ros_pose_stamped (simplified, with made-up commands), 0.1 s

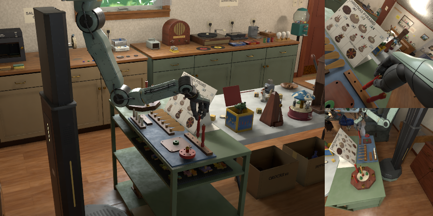R 565 -259 983, 7 1 -100, 96 25 7, 7, tips 20 44 148, 31 70 149, 8 70 149, -14 51 68. Base. Camera -529 -1707 1772, 47 79 -38, 86 -51 1
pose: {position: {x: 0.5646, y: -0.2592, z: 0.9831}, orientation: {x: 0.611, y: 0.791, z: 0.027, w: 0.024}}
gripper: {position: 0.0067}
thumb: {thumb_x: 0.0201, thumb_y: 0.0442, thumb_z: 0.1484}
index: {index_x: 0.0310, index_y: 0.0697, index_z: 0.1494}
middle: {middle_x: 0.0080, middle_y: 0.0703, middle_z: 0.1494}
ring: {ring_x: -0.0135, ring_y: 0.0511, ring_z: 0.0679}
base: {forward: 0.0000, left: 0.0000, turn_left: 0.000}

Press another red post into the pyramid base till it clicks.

pose: {position: {x: 0.5667, y: -0.2318, z: 1.0027}, orientation: {x: 0.610, y: 0.791, z: 0.027, w: 0.024}}
gripper: {position: 0.0000}
thumb: {thumb_x: 0.0211, thumb_y: 0.0598, thumb_z: 0.1429}
index: {index_x: 0.0295, index_y: 0.0626, index_z: 0.1469}
middle: {middle_x: 0.0080, middle_y: 0.0613, middle_z: 0.1454}
ring: {ring_x: -0.0135, ring_y: 0.0512, ring_z: 0.0677}
